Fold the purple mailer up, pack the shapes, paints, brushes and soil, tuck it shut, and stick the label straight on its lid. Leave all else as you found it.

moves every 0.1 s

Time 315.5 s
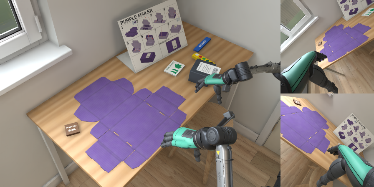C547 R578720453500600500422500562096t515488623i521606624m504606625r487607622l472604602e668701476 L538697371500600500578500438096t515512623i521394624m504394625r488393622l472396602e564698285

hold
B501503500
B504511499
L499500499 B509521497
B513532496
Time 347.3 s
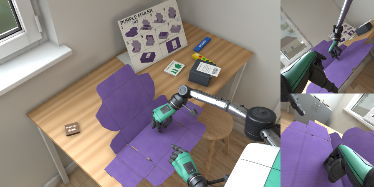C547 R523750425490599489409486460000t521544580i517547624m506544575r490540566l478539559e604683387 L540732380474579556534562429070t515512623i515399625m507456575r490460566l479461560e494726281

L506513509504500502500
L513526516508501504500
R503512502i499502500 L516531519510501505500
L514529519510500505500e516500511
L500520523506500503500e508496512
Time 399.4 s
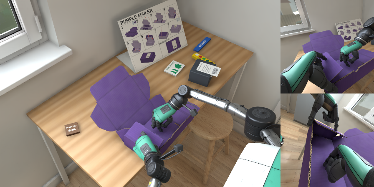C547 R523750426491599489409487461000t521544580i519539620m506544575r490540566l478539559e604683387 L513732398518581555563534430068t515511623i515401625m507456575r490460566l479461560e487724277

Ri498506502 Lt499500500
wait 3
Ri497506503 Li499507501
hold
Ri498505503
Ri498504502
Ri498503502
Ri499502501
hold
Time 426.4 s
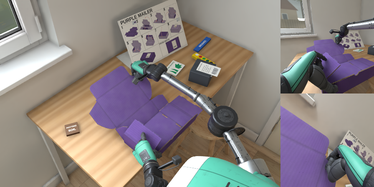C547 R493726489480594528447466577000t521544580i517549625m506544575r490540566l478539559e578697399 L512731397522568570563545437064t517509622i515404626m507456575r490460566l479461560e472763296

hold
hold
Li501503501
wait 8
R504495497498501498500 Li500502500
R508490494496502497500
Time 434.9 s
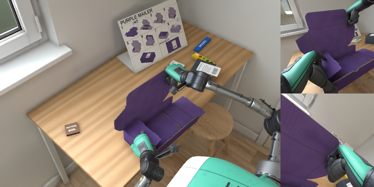C547 R529704459478591534450459576000t521545580i517548625m506544575r490540566l478539559e629692394 L511732399523582553556533424066t515512623i516406626m507456575r490460566l479461560e468753304

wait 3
Li500499500
Li500498499
hold
Li499498499
hold
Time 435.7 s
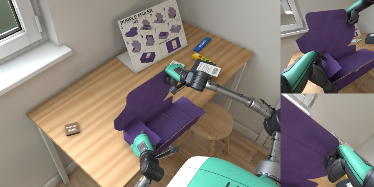C547 R529704459478591534450460576000t521545580i517548625m506544575r490540566l478539559e629692394 L511732399523582553556533424067t515512623i515403626m507456575r490460566l479461560e468753304

Li499500500
hold
Li500501501
hold
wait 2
Li500499499
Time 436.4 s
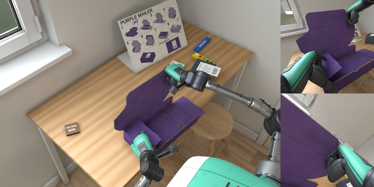C547 R529704459478591534450460576000t521545580i517548625m506544575r490540566l478539559e629692394 L511732399523582553556533424067t515512623i515404626m507456575r490460566l479461560e468753304

Ri500499500
Li500498499
hold
hold
hold
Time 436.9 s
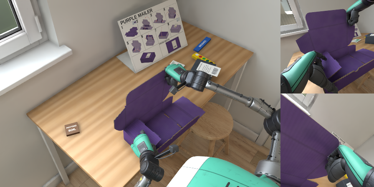C547 R529704459478591534450460576000t521545580i517547624m506544575r490540566l478539559e629692394 L511732399523582553556533424068t515512623i515402625m507456575r490460566l479461560e468753304

Li500500501
Li500501500
hold
hold
Li500498499
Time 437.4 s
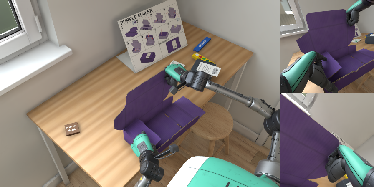C547 R529704459478591534450460576000t521545580i517548624m506544575r490540566l478539559e629692394 L511732399523582553556533424067t515512623i516404626m507456575r490460566l479461560e468753304

Li499495498
Li499493498
Li499492497
Li500492497
Li500494497
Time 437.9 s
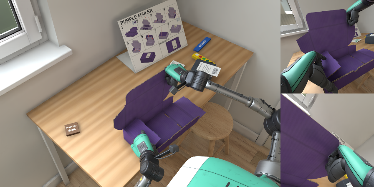C547 R529704459478591534450460576000t521545580i517548624m506544575r490540566l478539559e629692394 L511732399523582553556533424070t515512623i515398625m507456575r490460566l479461560e468753304

Li500493497
hold
Li500493497
hold
Li500494497
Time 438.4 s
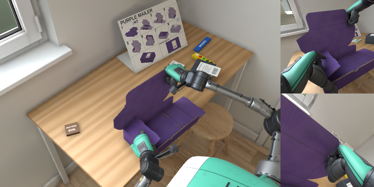C547 R529704459478591534450460576000t521545580i517548624m506544575r490540566l478539559e629692394 L511732399523582553556533424071t515512623i515395624m507456575r490460566l479461560e468753304

hold
hold
L499503504493503498500e494489506
L496505509486505497500e490479512
R500500500 L495506511483506496500e493477514
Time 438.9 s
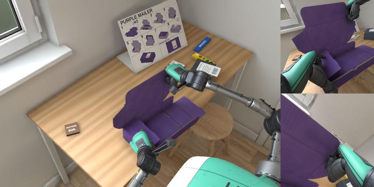C547 R529704459478591534450460576000t521545580i517548624m506544575r490540566l478539559e629692394 L511734401528587541553522418072t515512623i515394623m507456575r490460566l479461560e466749306

R500498501 L496505509484507496500e495479513
R502488504 L501502501488507499500e493482508
R504477509 L505500493493506502500
R506470511 L508499489495506503500i500498499e495491502
R507471509 L507499489495506503500
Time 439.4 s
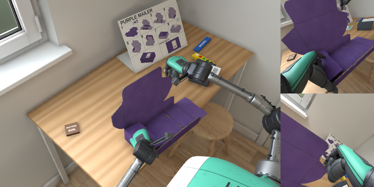C547 R531694463478591534450460576000t521545580i517547624m506544575r490540566l478539559e628689394 L512735399530593523543508410073t515512623i515392623m507456575r490460566l479461560e463741310

R512483498 L502499492496510505500i500499500
R517495487 L496499496497515507500i499500500
R521500482 L493499498497518507500
R521501481i500501500 L492499499497518507500i500503501
R520503481500499500500 L493499498497517507500i500504502
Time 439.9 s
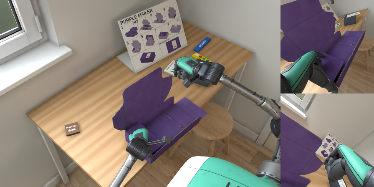C547 R540692456477591534450459576000t521545580i517547624m506544575r490540566l478539559e635692391 L510735397523597510516507401074t515512623i515390622m507456575r490460566l479461560e460737310

R518504481500498499500i500501500 L494499498497515507500i501505502
R510510483499493498500i500499500 L496499499498511504500i501506502
R500517485497487497500i500497499 L498500499499506502500i500505502
R494522486497483496500i500499500
R492524486497482496500i500501500
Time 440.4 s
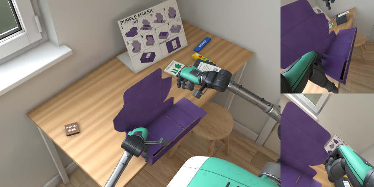C547 R542700447476593527434464565000t521545580i517547624m506544575r490540566l478539559e642697387 L508734396518598506501505400071t515512623i515395624m507456575r490460566l479461560e458735310

R491524486497481496500 L500500500
R491524487497481496500 Li500501500
R490524487497481496500
R489525487497481496500e498501503
R487525487498481497500i500502501e495500505 Li500498499
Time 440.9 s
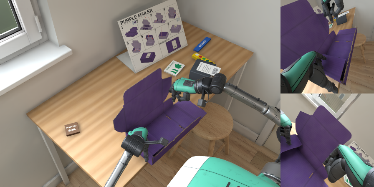C547 R537713440476596514413472540000t521544580i518546624m506544575r490540566l478539559e642699388 L508734396518598506502505400070t515512623i515398625m507456575r490460566l479461560e459735310

R485525488498481497500e491500507
R482528489497481496500e486499511 Li500496499
R480527490497481496500 Li500496498
R480526490498481496500 Li500496498
R480527489498482496500 Li499496498
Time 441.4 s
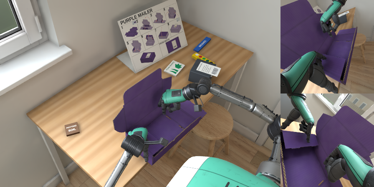C547 R528726434479598503403479512000t521544580i518548625m506544575r490540566l478539559e634699393 L508734396518598506502505400070t515512623i516397625m507456575r490460566l479461560e458735310

R480527489497482496500 Li499495498
R481525491497483496500
R488516494499489498500 Li500495498
R495506498 Li500495498
hold
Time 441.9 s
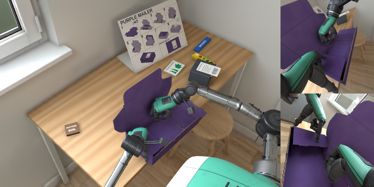C547 R520737430484599496402484489000t521544580i518548625m506544575r490540566l478539559e625700398 L508734396518598506502505400072t515512623i515394624m507456575r490460566l479461560e458735310

R500499500500500500500
hold
R500500499 L499501500500501501500t500498501i500502501
R501503499500498500500 L500500500500506505500t500496501i500505501
R502507498499497499500 L501499501500512509500t500495501
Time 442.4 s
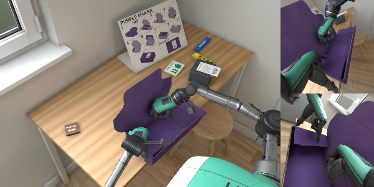C547 R521738429485599495402484488000t521544580i518548625m506544575r490540566l478539559e625701398 L508734396513599505495506400069t515510624i515396624m507456575r490460566l479461560e458734310

R502510498499496499500 L501500501500515511500t500493501i500505502
R501510498500496499500 L501500500500516511500i500504501
R501509497500496499500 L502500500500516511500i500503500
R501509497499496499500 L502500500500516511500i500504500
R502510497499495500500 L501500500500516511500i501505500
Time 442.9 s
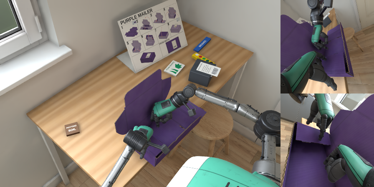C547 R521743428487599493403486480000t521544580i518548625m506544575r490540566l478539559e624702398 L508734396494600505466502406060t515504625i514402625m507456575r490460566l479461560e458730312

R502510497499495500500e498501501 L501500500500516511500i501505500
R502509498500496499500e499499500 L501500500500516511500t500504499i501506500
R501509498500496499500 L501500499500516511500t499506499i500507501
R501509497500496499500 L501500499501515511500i500507500
R501510497499496499500 L500501499500515511500t500502500i501507501
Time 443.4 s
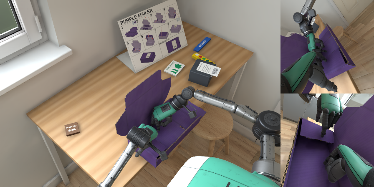C547 R522748427488599491405487473000t521544580i518548625m506544575r490540566l478539559e622703399 L507734397477597509443495418061t515508624i514408625m507456575r490460566l479461560e459726314

R501510497499496499500 L500501499500516511500i501506500
R501509498500496499500 L501501500500515510500i501506500
R501507498 L501503501498509509500i501506500
L501507503495503507500i501506500
Ri499501500 L500509504494500506500i501507501
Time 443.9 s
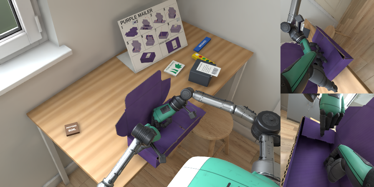C547 R522750426489599491406487469000t521544580i518547624m506544575r490540566l478539559e621704399 L508736397463592512430480431057t515508624i515415625m507456575r490460566l479461560e460722317

Rl499500500 L500508505494500505500i500507501
L500508504494500505500i500506500
Ri499502501 L500508504495500505500i500505500
L500508502496500505500i500505500
Ri499503501 L499509501497500504500i500505500
